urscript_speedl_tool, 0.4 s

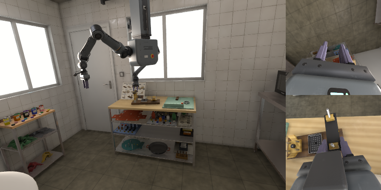R -143 466 2106, -8 71 -70, -99 0 12, 43. L -567 239 1380, 0 100 0, -68 0 74, 40. Base. Camera 655, -2 25 97, 100 7 0

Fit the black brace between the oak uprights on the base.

speedl(in_tool([-0.009, 0.001, 0.009, 0.00, 0.00, 0.00]), a=5) # right
rq_move(165) # right
speedl(in_tool([0.000, 0.000, 0.000, 0.00, 0.00, 0.00]), a=5) # left
rq_move(146) # left
set_base([0.000, 0.000, 0.000])
